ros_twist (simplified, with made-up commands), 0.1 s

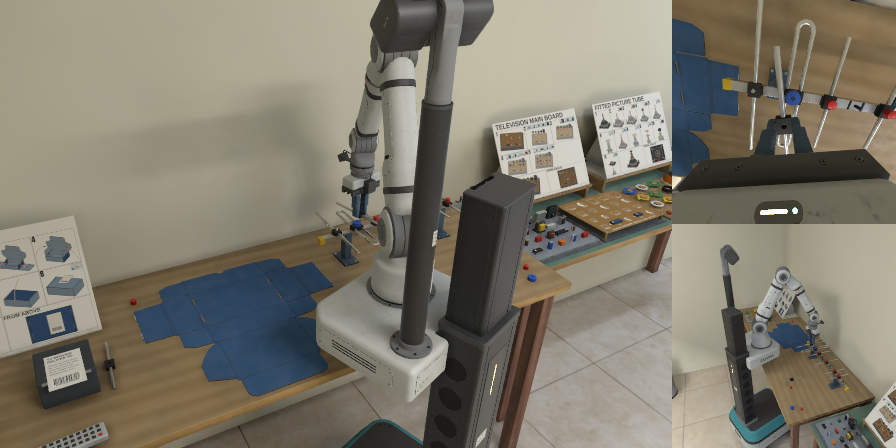R 379 -227 177, 0 1 -100, -8 -100 -1, 21. Base. Camera -576 969 1003, 57 -65 -49, -74 -67 2

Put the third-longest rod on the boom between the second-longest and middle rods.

twist: {linear: {x: -0.030, y: -0.251, z: -0.001}, angular: {x: 0.00, y: 0.00, z: -0.47}}
gripper: {position: 0.010}
cmd_vel: {linear: {x: 0.000, y: 0.000}, angular: {z: 0.00}}
